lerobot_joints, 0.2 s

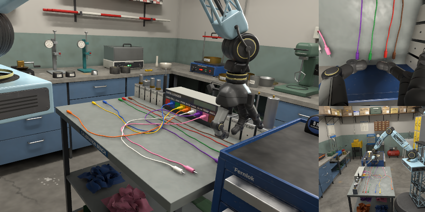R joints 35 41 -2 104 6 32 -29, 607 -399 933, 6 -1 -100, 97 -22 6, 23, tips 0 -24 158, 30 125 157, 0 22 160, -30 123 159. Torso joints 575. Base. Camera -106 -686 1242, 74 61 -29, 65 -76 6
{"j1.pos": 35.4, "j2.pos": 41.3, "j3.pos": -1.8, "j4.pos": 103.7, "j5.pos": 5.5, "j6.pos": 31.9, "j7.pos": -28.7, "grip.pos": 15, "thumb_x.pos": 0.0, "thumb_y.pos": -24.3, "thumb_z.pos": 157.8, "index_x.pos": 30.3, "index_y.pos": 124.9, "index_z.pos": 156.8, "middle_x.pos": 0.0, "middle_y.pos": 21.8, "middle_z.pos": 159.8, "ring_x.pos": -30.3, "ring_y.pos": 122.9, "ring_z.pos": 158.7, "t1.pos": 575.4, "forward.pos": 0.0, "left.pos": 0.0, "turn_left.pos": 0.0}

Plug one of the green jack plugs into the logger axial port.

{"j1.pos": 34.2, "j2.pos": 43.4, "j3.pos": -2.8, "j4.pos": 103.3, "j5.pos": 5.7, "j6.pos": 30.8, "j7.pos": -26.8, "grip.pos": 15, "thumb_x.pos": 0.0, "thumb_y.pos": -24.6, "thumb_z.pos": 158.2, "index_x.pos": 30.3, "index_y.pos": 124.5, "index_z.pos": 157.3, "middle_x.pos": 0.0, "middle_y.pos": 21.9, "middle_z.pos": 160.5, "ring_x.pos": -30.3, "ring_y.pos": 125.3, "ring_z.pos": 156.6, "t1.pos": 575.2, "forward.pos": 0.1, "left.pos": 0.0, "turn_left.pos": 0.0}
